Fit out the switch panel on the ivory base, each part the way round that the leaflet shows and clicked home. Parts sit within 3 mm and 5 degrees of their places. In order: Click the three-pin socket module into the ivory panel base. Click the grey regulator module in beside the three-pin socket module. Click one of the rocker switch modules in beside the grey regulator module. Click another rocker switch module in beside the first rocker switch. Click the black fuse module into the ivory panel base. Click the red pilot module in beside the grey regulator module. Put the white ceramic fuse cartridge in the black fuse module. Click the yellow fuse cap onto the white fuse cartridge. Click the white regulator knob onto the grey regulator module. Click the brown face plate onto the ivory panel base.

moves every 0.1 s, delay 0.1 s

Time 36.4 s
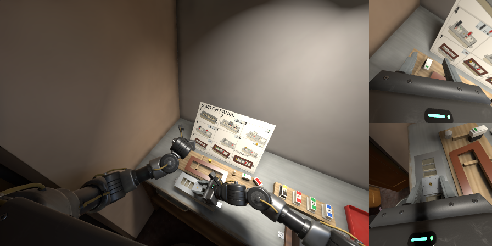C543 R511684326433564539550499587044e602629257 L499664381511570570599500485064e428634306

hold
hold
hold
hold
R500500500499500499500
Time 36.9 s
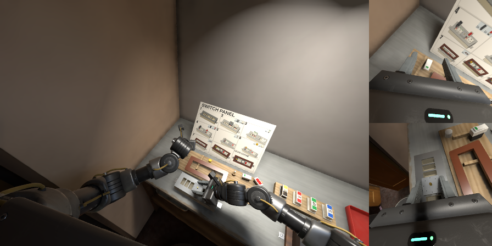C544 R511684325434565538550499587044e602629256 L499664381511571570599500485064e428634305

hold
hold
hold
R500499500499500499520
hold
hold
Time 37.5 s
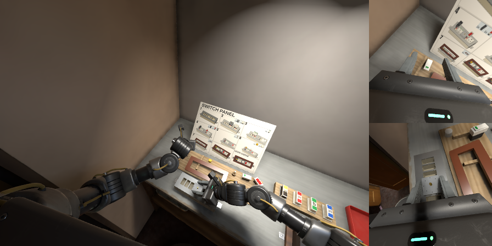C544 R511684324435566538550500587047e602628256 L499664381511571570599500485064e428634304

hold
R500500499500500500500
hold
hold
hold
R501491500 L494493502501504500500
